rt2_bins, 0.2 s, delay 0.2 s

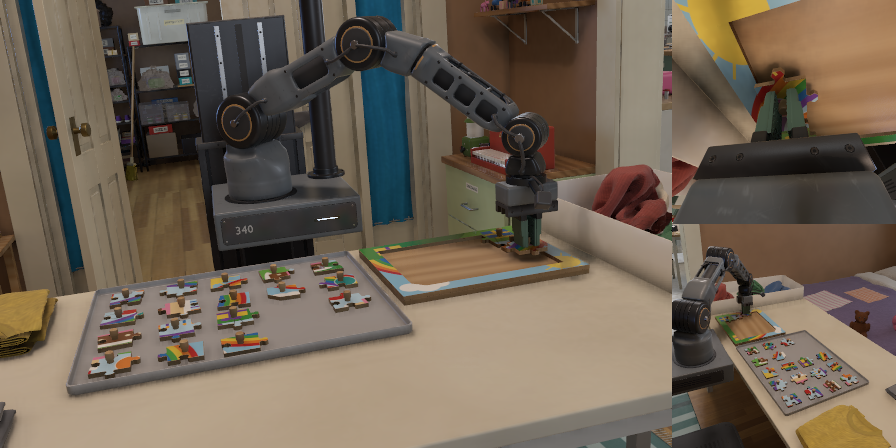R 436 445 42, 0 -1 -100, 1 -100 1, 11. Base. Camera 1554 -85 424, -95 16 -26, 19 98 -9

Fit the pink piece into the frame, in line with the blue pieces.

0 128 128 125 128 128 128 255 128 128 128
